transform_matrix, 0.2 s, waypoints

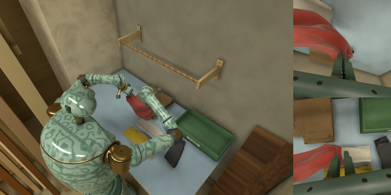R 512 -122 255, 38 -1 -93, -1 -100 0, 11. L 513 103 255, 37 1 -93, 0 100 1, 4. Base. Camera -162 -572 1158, 57 43 -70, 59 -81 -2
right matrix: 0.927 -0.011 0.375 0.512 -0.009 -1.000 -0.007 -0.122 0.375 0.003 -0.927 0.255; gripper: 0.011
left matrix: -0.927 -0.001 0.374 0.513 0.002 1.000 0.008 0.103 -0.374 0.008 -0.927 0.255; gripper: 0.004
base: 0.000 0.000 0.000

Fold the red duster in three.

right matrix: 0.927 -0.011 0.375 0.512 -0.010 -1.000 -0.005 -0.123 0.375 0.001 -0.927 0.255; gripper: 0.006
left matrix: -0.927 -0.002 0.374 0.513 0.002 1.000 0.009 0.103 -0.374 0.009 -0.927 0.255; gripper: 0.006
base: -0.011 0.043 0.052
